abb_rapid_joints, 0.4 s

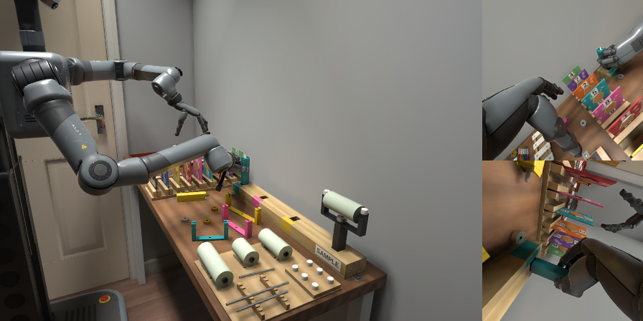R joints 18 31 -12 90 86 -42 -129, 693 -181 102, 91 17 -37, -17 99 3, 16, tips 16 31 123, 25 64 125, 6 64 125, -14 43 56. L joints 77 58 -72 106 -122 68 -116, 557 47 207, 0 0 -100, -99 12 0, 96, tips 17 13 122, 29 -106 123, 6 -107 125, -18 -107 121. Torso joints 691. Base. Camera 201 -1204 476, 41 87 -29, 91 -42 2
T_ROB_R: MoveAbsJ [17.9,30.7,-12.4,89.6,85.8,-42.1,-129.0], vmax, fine, tool0;
T_ROB_R: g_MoveTo 16.0;
T_ROB_R: Set_thumb [16.2,31.4,122.9];
T_ROB_R: Set_index [25.1,64.1,124.8];
T_ROB_R: Set_middle [5.6,63.7,124.5];
T_ROB_R: Set_ring [-13.6,43.3,56.1];
T_ROB_L: MoveAbsJ [77.5,57.6,-71.7,105.6,-121.8,67.9,-116.0], vmax, fine, tool0;
T_ROB_L: g_MoveTo 96.0;
T_ROB_L: Set_thumb [16.9,12.6,122.0];
T_ROB_L: Set_index [29.1,-106.0,123.5];
T_ROB_L: Set_middle [5.6,-106.9,124.6];
T_ROB_L: Set_ring [-18.0,-107.0,121.0];
Set_torso [691.4];
Set_base [0.0,0.0,0.0];

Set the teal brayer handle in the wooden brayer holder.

T_ROB_R: MoveAbsJ [17.9,31.0,-12.1,89.3,86.1,-42.5,-128.9], vmax, fine, tool0;
T_ROB_R: g_MoveTo 1.3;
T_ROB_R: Set_thumb [20.8,57.5,112.6];
T_ROB_R: Set_index [24.1,49.9,119.5];
T_ROB_R: Set_middle [5.6,50.7,118.6];
T_ROB_R: Set_ring [-13.4,42.8,56.4];
T_ROB_L: MoveAbsJ [77.5,57.4,-71.7,105.4,-121.7,67.9,-116.1], vmax, fine, tool0;
